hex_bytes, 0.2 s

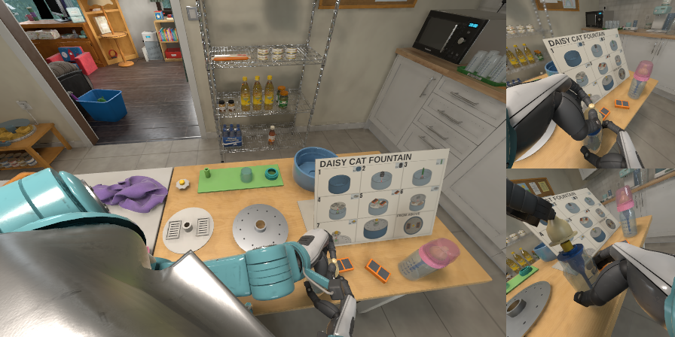R 180 587 158, -35 44 83, 92 0 39, 53, tips 16 11 124, 21 79 125, 5 79 125. L 184 471 161, 60 78 -20, -30 -1 -95, 2, tips 18 -34 106, 18 -57 108, 7 -44 63. Base. Head 40 45. Camera 642, 0 71 71, 100 0 0

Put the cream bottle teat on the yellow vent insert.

8008008008008008009BB8008008008008008008008008007E880F80F800800800FFF800800800800800800800800800800800800800800
